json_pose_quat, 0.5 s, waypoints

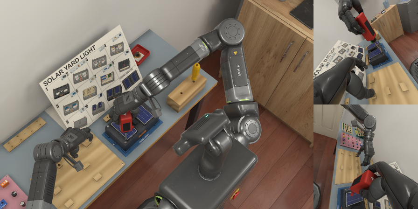R 366 -5 1082, 0 2 -100, 56 83 2, 35, tips 13 20 124, 23 70 125, 5 71 125, -10 44 56, -22 42 50. L 433 151 985, 3 -14 -99, -20 97 -14, 64, tips 15 -8 124, 24 -86 125, 6 -86 125, -10 -40 66, -22 -39 60. Base. Camera -116 462 2347, 30 -41 -86, -73 -68 6
{"right": {"position": [0.366, -0.005, 1.082], "rotation": [0.001, -0.295, -0.955, -0.012], "gripper": 0.035, "thumb": [0.013, 0.020, 0.124], "index": [0.023, 0.070, 0.125], "middle": [0.005, 0.071, 0.125], "ring": [-0.010, 0.044, 0.056], "little": [-0.022, 0.042, 0.050]}, "left": {"position": [0.433, 0.151, 0.985], "rotation": [0.008, -0.102, 0.992, -0.070], "gripper": 0.064, "thumb": [0.015, -0.008, 0.124], "index": [0.024, -0.086, 0.125], "middle": [0.006, -0.086, 0.125], "ring": [-0.010, -0.040, 0.066], "little": [-0.022, -0.039, 0.060]}, "base": [0.000, 0.000, 0.000]}

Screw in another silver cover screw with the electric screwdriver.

{"right": {"position": [0.367, -0.004, 1.075], "rotation": [0.001, -0.300, -0.954, -0.013], "gripper": 0.020, "thumb": [0.020, 0.068, 0.103], "index": [0.021, 0.044, 0.116], "middle": [0.005, 0.046, 0.115], "little": [-0.021, 0.041, 0.051]}, "left": {"position": [0.433, 0.150, 0.986], "rotation": [0.008, -0.102, 0.992, -0.069], "middle": [0.006, -0.087, 0.125], "little": [-0.021, -0.039, 0.060]}}
